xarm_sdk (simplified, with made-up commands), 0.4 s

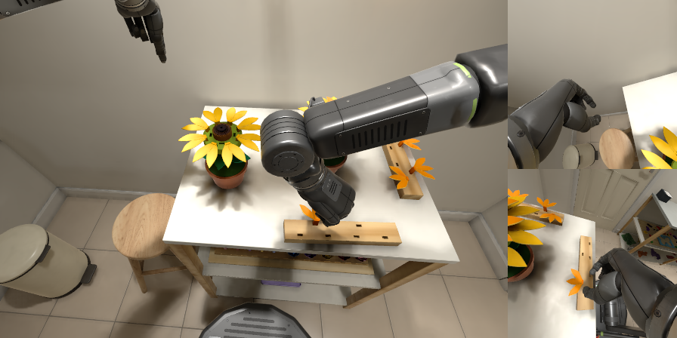R 354 -111 928, 26 4 -96, -34 -93 -13, 17, tips 15 25 124, 15 69 126, 7 44 74, -9 40 66, -22 39 60. L 622 263 1096, 1 0 -100, -94 -35 0, 8, tips 15 -31 125, 16 -63 126, 7 -44 74, -10 -41 66, -21 -39 59. Base. Head 5 49. Camera 95 7 1363, 61 5 -79, 8 -100 0
right.set_servo_cartesian([353.8, -110.7, 928.2, -172.1, -13.4, -21.7])
right.set_gripper_position(147)
right.move_thumb(14.7, 24.8, 124.4)
right.move_index(15.3, 69.0, 125.7)
right.move_middle(6.5, 43.7, 74.1)
right.move_ring(-9.5, 40.0, 65.9)
right.move_little(-21.5, 39.4, 59.6)
left.set_servo_cartesian([622.2, 263.1, 1096.1, -179.8, -0.4, -69.5])
left.set_gripper_position(67)
left.move_thumb(14.5, -30.8, 124.8)
left.move_index(15.5, -62.7, 125.5)
left.move_middle(6.6, -44.0, 73.9)
left.move_ring(-9.6, -40.6, 65.8)
left.move_little(-21.1, -39.3, 59.1)
base.move(0.0, 0.0, 0.0)
head.move(4.7, 49.3)

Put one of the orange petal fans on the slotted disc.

right.set_servo_cartesian([351.9, -119.0, 896.0, -177.7, -16.2, -4.4])
right.set_gripper_position(144)
right.move_thumb(14.9, 25.1, 124.4)
right.move_index(15.2, 69.2, 125.7)
right.move_middle(6.5, 43.6, 73.3)
right.move_ring(-9.5, 40.0, 66.0)
right.move_little(-21.3, 39.4, 58.9)
left.set_servo_cartesian([621.6, 263.5, 1093.8, -179.9, -0.2, -69.5])
left.set_gripper_position(65)
left.move_thumb(14.6, -30.9, 124.8)
left.move_index(15.1, -62.7, 125.5)
left.move_middle(6.5, -44.0, 73.5)
left.move_ring(-9.7, -40.7, 65.2)
left.move_little(-21.4, -39.4, 58.7)
base.move(0.0, 0.1, 0.0)
